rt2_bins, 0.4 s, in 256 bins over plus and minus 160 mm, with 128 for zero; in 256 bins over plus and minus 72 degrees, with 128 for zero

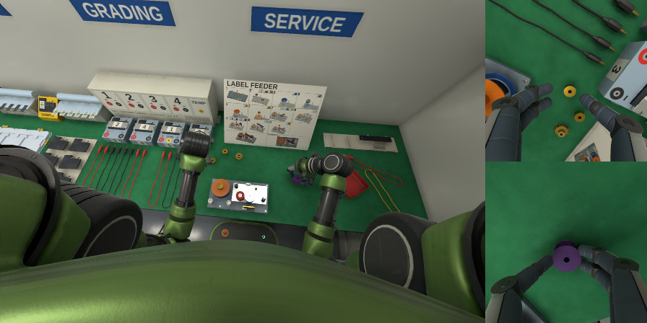R 385 -215 33, 0 0 -100, -41 -91 0, 34, tips 0 -27 145, 12 25 147, -12 25 147. L 423 200 85, 0 0 -100, 93 37 0, 38, tips 0 28 145, 12 -27 147, -12 -27 147. Base. Camera 92 6 785, 42 4 -91, 10 -100 0

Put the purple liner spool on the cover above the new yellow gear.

0 127 133 157 128 128 130 218 128 131 127 128 125 127 128 125 127 128 128 128 128 128 128 177 128 128 128 128 128 128 128 128 128 128 128 128
